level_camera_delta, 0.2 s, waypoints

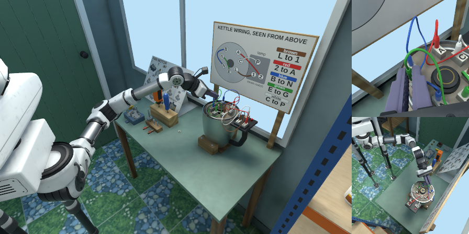R 163 467 781, 81 56 19, 24 0 -97, 7. Base. Camera 726, -3 60 80, 100 5 0

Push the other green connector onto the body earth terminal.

R500504500501500499493 B500500500
